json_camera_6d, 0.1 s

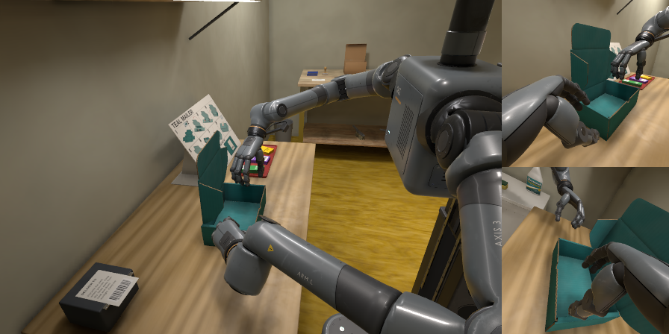R 6 35 945, 8 95 31, -61 29 -74, 69, tips 17 4 124, 27 89 125, 6 90 125, -16 90 121. L -21 177 728, 28 31 91, 76 51 -41, 47, tips 17 -15 123, 26 -79 124, 6 -79 125, -15 -79 121. Base. Camera 1506, -4 -87 -49
{"right": {"position": [0.006, 0.035, 0.945], "rotation": [0.788, 0.130, -0.602, -0.611, 0.289, -0.737], "gripper": 0.069, "thumb": [0.017, 0.004, 0.124], "index": [0.027, 0.089, 0.125], "middle": [0.006, 0.090, 0.125], "ring": [-0.016, 0.090, 0.121]}, "left": {"position": [-0.021, 0.177, 0.728], "rotation": [0.588, -0.804, 0.093, 0.760, 0.509, -0.405], "gripper": 0.047, "thumb": [0.017, -0.015, 0.123], "index": [0.026, -0.079, 0.124], "middle": [0.006, -0.079, 0.125], "ring": [-0.015, -0.079, 0.121]}, "base": [0.000, 0.000, 0.000]}

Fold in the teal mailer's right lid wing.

{"right": {"position": [0.007, 0.022, 0.962], "rotation": [0.711, 0.071, -0.699, -0.698, 0.193, -0.690], "gripper": 0.057, "thumb": [0.018, 0.017, 0.124], "index": [0.027, 0.082, 0.125], "middle": [0.006, 0.087, 0.125], "ring": [-0.016, 0.085, 0.121]}, "left": {"position": [-0.003, 0.171, 0.736], "rotation": [0.671, -0.719, 0.178, 0.701, 0.537, -0.470], "gripper": 0.052, "thumb": [0.017, -0.012, 0.123], "index": [0.026, -0.082, 0.124], "middle": [0.006, -0.082, 0.125], "ring": [-0.015, -0.082, 0.121]}, "base": [0.000, 0.000, 0.001]}
